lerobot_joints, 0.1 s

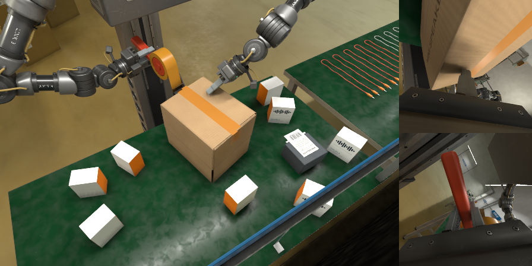R joints 4 53 -79 131 -15 14 -66, 97 -46 294, -14 99 0, 25 4 97, 22. L joints 71 34 -103 110 -38 8 -1, 373 42 251, -28 -67 -69, 40 -74 55, 0. Torso joints 934. Base. Camera 909 -367 875, -51 34 -79, 57 82 -2
{"right_j1.pos": 3.6, "right_j2.pos": 53.1, "right_j3.pos": -78.9, "right_j4.pos": 130.5, "right_j5.pos": -15.2, "right_j6.pos": 14.5, "right_j7.pos": -66.2, "right_grip.pos": 20, "left_j1.pos": 71.5, "left_j2.pos": 33.6, "left_j3.pos": -102.8, "left_j4.pos": 110.2, "left_j5.pos": -38.0, "left_j6.pos": 8.3, "left_j7.pos": -1.3, "left_grip.pos": 0, "t1.pos": 933.6, "forward.pos": 0.0, "left.pos": 0.0, "turn_left.pos": 0.0}

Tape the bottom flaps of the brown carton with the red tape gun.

{"right_j1.pos": 3.8, "right_j2.pos": 52.4, "right_j3.pos": -78.5, "right_j4.pos": 128.6, "right_j5.pos": -15.1, "right_j6.pos": 15.8, "right_j7.pos": -65.7, "right_grip.pos": 0, "left_j1.pos": 71.4, "left_j2.pos": 33.3, "left_j3.pos": -103.0, "left_j4.pos": 109.9, "left_j5.pos": -38.2, "left_j6.pos": 8.1, "left_j7.pos": -1.4, "left_grip.pos": 0, "t1.pos": 933.6, "forward.pos": -0.1, "left.pos": 0.0, "turn_left.pos": 0.0}
